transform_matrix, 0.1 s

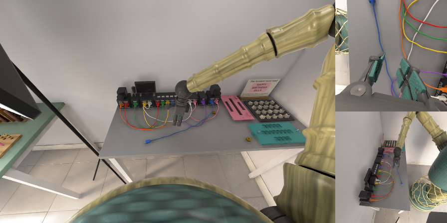R 596 -85 101, 2 8 -100, 99 -16 0, 42. Base. Camera 132 -5 645, 71 -3 -71, -5 -100 0
matrix: 0.159 0.987 0.016 0.596 0.984 -0.160 0.084 -0.085 0.085 0.002 -0.996 0.101; gripper: 0.042
base: 0.000 0.000 0.000

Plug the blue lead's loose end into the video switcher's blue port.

matrix: -0.080 0.997 -0.009 0.570 0.995 0.080 0.067 -0.027 0.067 -0.003 -0.998 0.097
